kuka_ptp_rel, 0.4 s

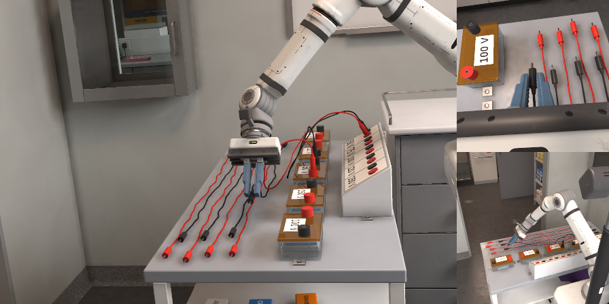R joints -19 44 94 63 47 61, 612 339 92, 0 69 -73, 100 0 0, 11. Torso joints 518. Camera 351 1624 516, 22 -94 -25, -97 -21 -9

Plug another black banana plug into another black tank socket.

PTP_REL {A1 -2.83, A2 -6.54, A3 -2.17, A4 -25.57, A5 0.47, A6 25.65}
GRIP(0.0)
